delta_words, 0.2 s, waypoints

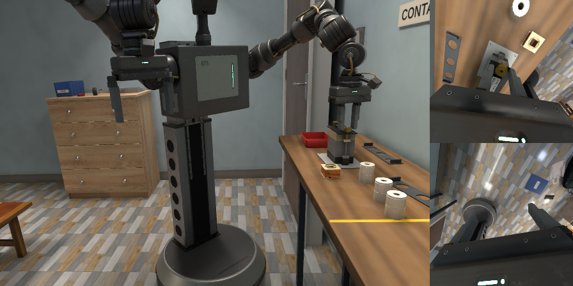R -158 96 630, 0 100 0, -78 0 -63, 110. L 401 205 871, 0 100 0, -99 0 -14, 32. Base. Camera 1160, -1 27 96, 100 5 0

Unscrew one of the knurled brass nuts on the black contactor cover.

R right 0 L right 0 cw 28
